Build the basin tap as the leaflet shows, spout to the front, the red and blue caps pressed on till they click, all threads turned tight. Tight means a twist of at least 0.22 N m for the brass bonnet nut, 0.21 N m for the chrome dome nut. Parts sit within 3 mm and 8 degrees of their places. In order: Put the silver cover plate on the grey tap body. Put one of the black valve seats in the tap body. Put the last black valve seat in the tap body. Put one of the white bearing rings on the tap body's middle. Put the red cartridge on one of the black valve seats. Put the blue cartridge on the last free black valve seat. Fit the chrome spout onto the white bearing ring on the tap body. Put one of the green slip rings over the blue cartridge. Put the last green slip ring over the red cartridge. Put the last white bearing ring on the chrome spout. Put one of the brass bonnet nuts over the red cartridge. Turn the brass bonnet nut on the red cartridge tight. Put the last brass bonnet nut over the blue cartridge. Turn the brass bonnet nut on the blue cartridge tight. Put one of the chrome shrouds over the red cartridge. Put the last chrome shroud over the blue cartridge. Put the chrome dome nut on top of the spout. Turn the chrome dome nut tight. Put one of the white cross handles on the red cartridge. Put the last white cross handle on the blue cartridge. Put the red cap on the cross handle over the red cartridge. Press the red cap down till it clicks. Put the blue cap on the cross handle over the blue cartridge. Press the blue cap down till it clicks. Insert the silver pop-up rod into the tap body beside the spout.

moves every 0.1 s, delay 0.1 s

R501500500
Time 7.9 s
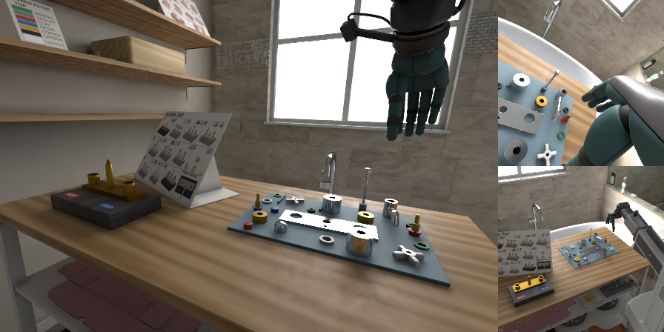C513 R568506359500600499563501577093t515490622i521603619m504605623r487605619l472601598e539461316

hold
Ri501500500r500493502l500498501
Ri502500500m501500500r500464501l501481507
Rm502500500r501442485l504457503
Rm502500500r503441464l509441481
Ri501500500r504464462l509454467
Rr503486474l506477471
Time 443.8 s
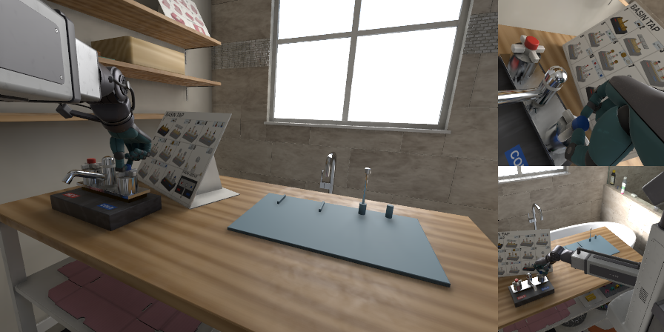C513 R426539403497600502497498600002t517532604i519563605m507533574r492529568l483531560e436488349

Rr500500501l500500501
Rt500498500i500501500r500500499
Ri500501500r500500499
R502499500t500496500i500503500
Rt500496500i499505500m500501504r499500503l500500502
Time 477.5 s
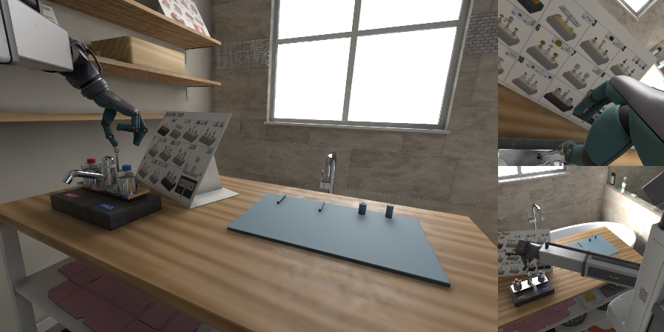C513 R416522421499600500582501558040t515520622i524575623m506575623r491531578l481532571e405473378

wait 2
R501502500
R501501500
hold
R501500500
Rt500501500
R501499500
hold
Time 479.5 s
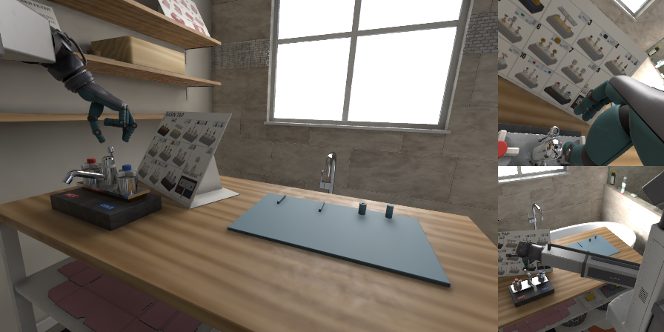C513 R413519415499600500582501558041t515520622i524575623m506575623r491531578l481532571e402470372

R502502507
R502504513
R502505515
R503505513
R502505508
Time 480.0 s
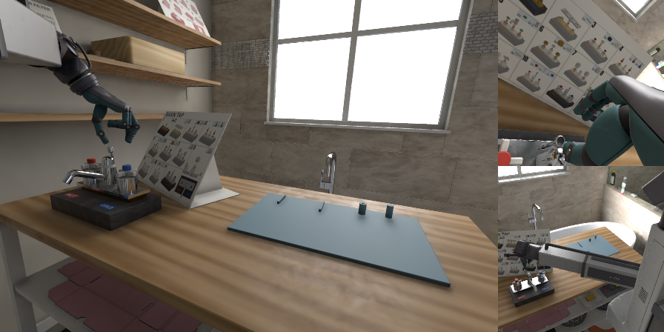C513 R413520419499600500582501558041t515520622i524575623m506575623r491531578l481532571e402471376

R502505503
R501504500
R501504499
R500503498
R500502497
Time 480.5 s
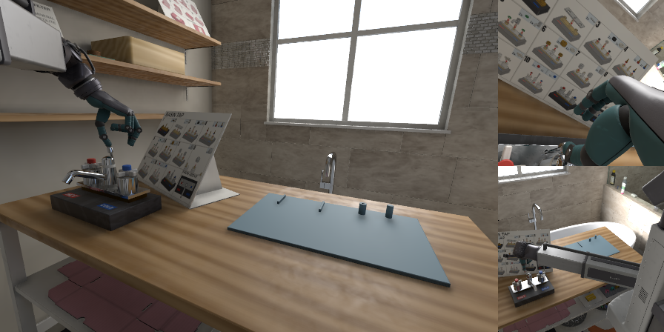C513 R413523421499600500582501558041t515520622i524575623m506575623r491531578l481532571e402473378

hold
hold
R504502501
R507502502t501501499
R508502502
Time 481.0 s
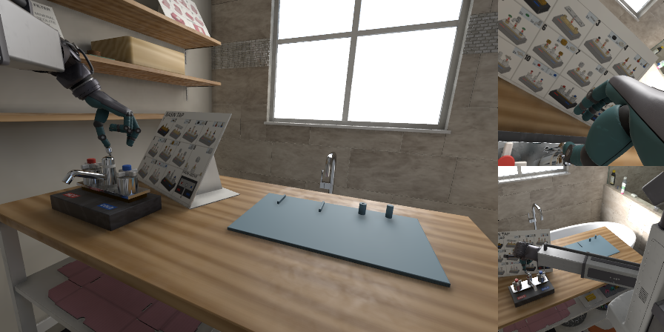C513 R413523420499600500582501558041t515519622i524575623m506575623r491531578l481532571e403473377

R508502502
R507502502
R507502502t500500501
R507502502
R507502502
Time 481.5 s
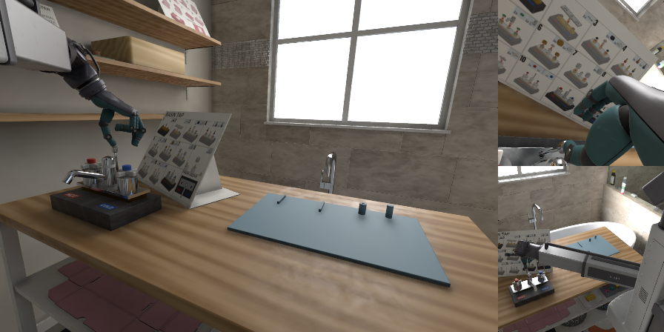C513 R417523421499600500582501558039t516521621i524575623m506575623r491531578l481532571e406473378

hold
R503502501t500499501
hold
R502502500
R502501500t500500501
hold
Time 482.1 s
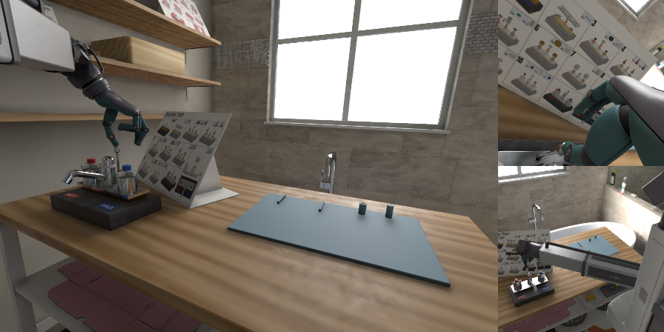C513 R418522422499600500582501558041t515519622i524575623m506575623r491531578l481532571e406473378

hold
R501500500t499501500
hold
R502499500
R502497500
R501495499
R497495493t501500499
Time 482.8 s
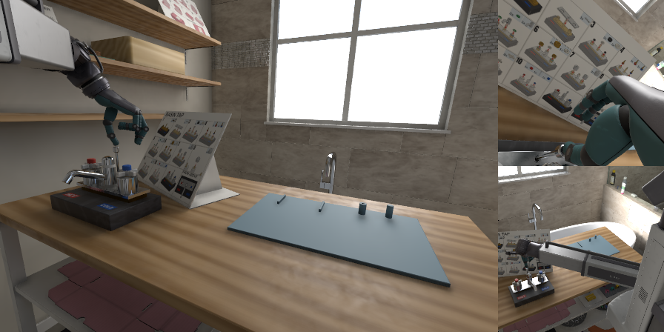C513 R418521421499600500582501558040t514520623i524575623m506575623r491531578l481532571e406472378

R492495487
R490495485
R490496486
R495497491
hold
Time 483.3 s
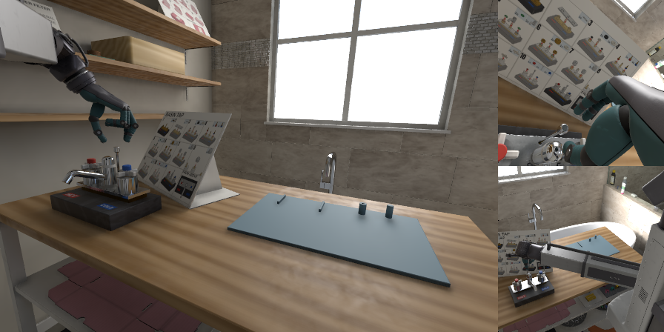C513 R413519415499600500582500558040t515520622i524575623m506575623r491531578l481532571e403470372

hold
hold
R499487485t500496500i500504500m500504500
R496474468t500495500i500505500m500505500
R495475460
R496484462
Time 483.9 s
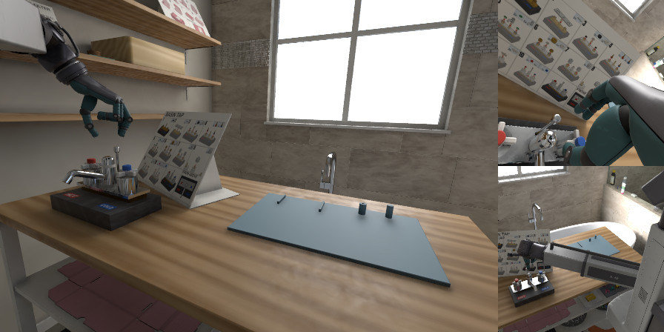C513 R411512406499600500582500558048t515516622i524579623m506579623r491531578l481532571e401463361

R498493477
R501498493
hold
hold
R501500500
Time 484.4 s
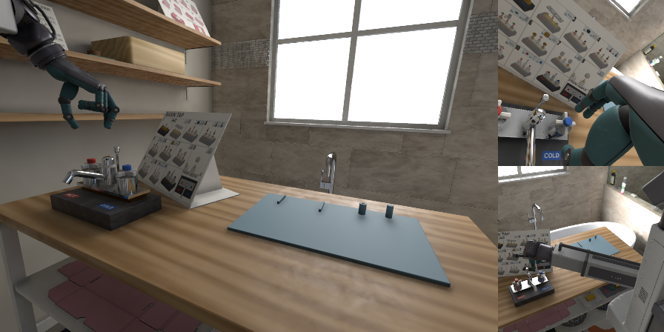C513 R410509397499600500582501558050t515515622i524580623m506580623r491531578l481532571e401462355

hold
hold
hold
hold
hold
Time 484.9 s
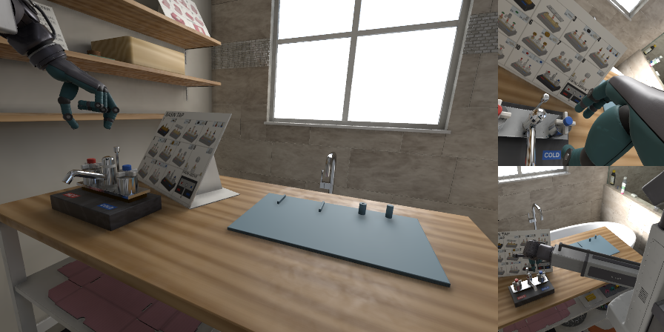C513 R410509397499600500582501558050t515515622i524580623m506580623r491531578l481532571e401462355

hold
hold
hold
hold
hold
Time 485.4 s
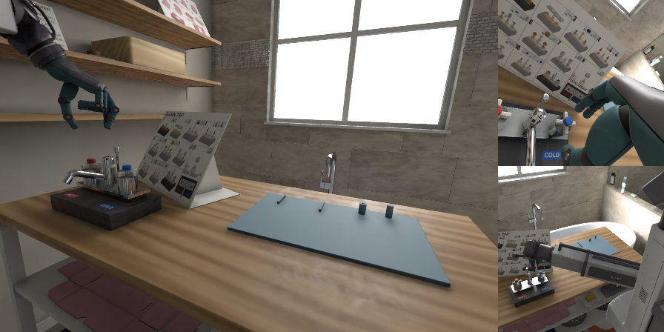C513 R410509397499600500582501558050t515515622i524580623m506580623r491531578l481532571e401462355

done
